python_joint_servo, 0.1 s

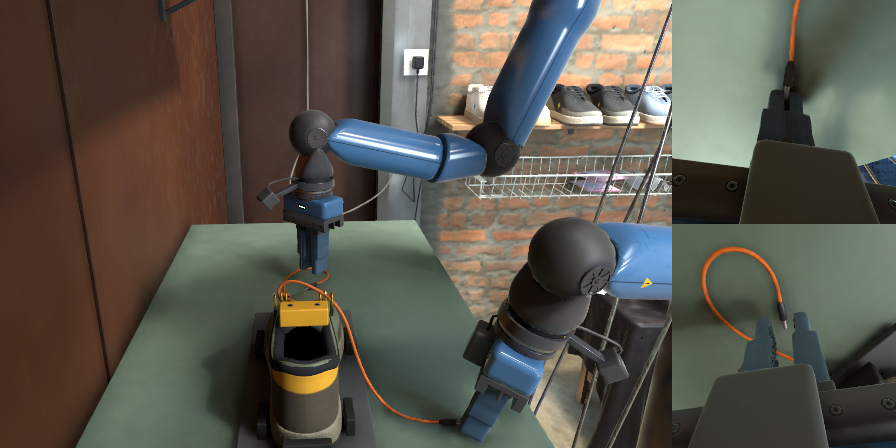R joints -6 17 87 0 -103 145, 536 -169 47, 1 0 -100, -66 75 0, 18. L joints 10 -15 115 12 -87 -41, 396 224 17, 26 -17 -95, -52 -85 0, 3. Torso joints 704. Base. Camera 622 698 431, -13 -93 -34, -99 14 0
right.servo_j([-0.101, 0.289, 1.524, 0.003, -1.802, 2.526])
right.gripper.move(0.018)
left.servo_j([0.174, -0.261, 2.014, 0.210, -1.516, -0.710])
left.gripper.move(0.003)
torso.move(0.704)
base.move(0.000, 0.000, 0.000)

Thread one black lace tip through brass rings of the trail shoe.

right.servo_j([-0.091, 0.291, 1.509, 0.004, -1.801, 2.579])
left.servo_j([0.177, -0.260, 2.013, 0.211, -1.517, -0.713])
left.gripper.move(0.018)
